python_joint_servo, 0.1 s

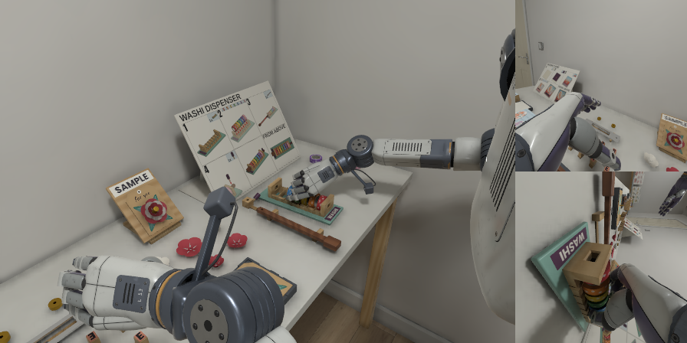R joints -15 43 5 92 98 -38 -133, 502 -408 37, 78 -15 -60, 18 98 0, 26, tips 15 17 124, 15 73 126, 7 44 68, -10 41 59, -21 40 54. L joints 2 23 -14 132 -4 -58 77, 540 170 254, 61 -50 -61, -77 -57 -30, 96, tips 15 12 123, 21 -106 124, 4 -106 125, -13 -107 122, -28 -104 102. Torso joints 760. Base. Camera 221 396 597, 39 -78 -50, -90 -43 -3
right.servo_j([-0.256, 0.743, 0.094, 1.605, 1.717, -0.669, -2.316])
right.gripper.move(0.026)
right.move_thumb(0.015, 0.017, 0.124)
right.move_index(0.015, 0.073, 0.126)
right.move_middle(0.007, 0.044, 0.068)
right.move_ring(-0.010, 0.041, 0.059)
right.move_little(-0.021, 0.040, 0.054)
left.servo_j([0.027, 0.408, -0.252, 2.300, -0.063, -1.015, 1.351])
left.gripper.move(0.096)
left.move_thumb(0.015, 0.012, 0.123)
left.move_index(0.021, -0.106, 0.124)
left.move_middle(0.004, -0.106, 0.125)
left.move_ring(-0.013, -0.107, 0.122)
left.move_little(-0.028, -0.104, 0.102)
torso.move(0.760)
base.move(0.000, 0.000, 0.000)

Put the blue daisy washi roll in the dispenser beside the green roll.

right.servo_j([-0.254, 0.741, 0.094, 1.600, 1.720, -0.671, -2.323])
right.gripper.move(0.012)
right.move_thumb(0.015, 0.019, 0.124)
right.move_index(0.015, 0.070, 0.125)
right.move_ring(-0.010, 0.041, 0.060)
